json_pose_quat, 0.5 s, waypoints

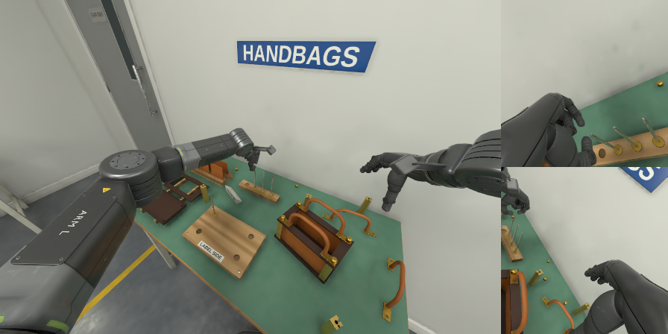R 423 -308 1103, 17 0 -99, 99 0 17, 96, tips 15 -12 123, 21 106 124, 4 106 125, -13 107 122, -28 104 102. L 688 10 956, 9 -3 -100, -96 26 -9, 8, tips 18 -31 107, 18 -63 107, 7 -43 74, -10 -40 66, -21 -39 59. Base. Camera 97 1 1409, 79 4 -61, 4 -100 0
{"right": {"position": [0.423, -0.308, 1.103], "rotation": [0.060, 0.704, 0.705, 0.062], "gripper": 0.096, "thumb": [0.015, -0.012, 0.123], "index": [0.021, 0.106, 0.124], "middle": [0.004, 0.106, 0.125], "ring": [-0.013, 0.107, 0.122], "little": [-0.028, 0.104, 0.102]}, "left": {"position": [0.688, 0.010, 0.956], "rotation": [0.027, -0.607, 0.793, -0.038], "gripper": 0.008, "thumb": [0.018, -0.031, 0.107], "index": [0.018, -0.063, 0.107], "middle": [0.007, -0.043, 0.074], "ring": [-0.010, -0.040, 0.066], "little": [-0.021, -0.039, 0.059]}, "base": [0.000, 0.000, 0.000]}

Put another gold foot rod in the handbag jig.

{"right": {"position": [0.423, -0.307, 1.104]}, "left": {"position": [0.691, 0.010, 0.919], "rotation": [0.031, -0.604, 0.796, -0.040], "gripper": 0.007, "middle": [0.006, -0.043, 0.074]}}
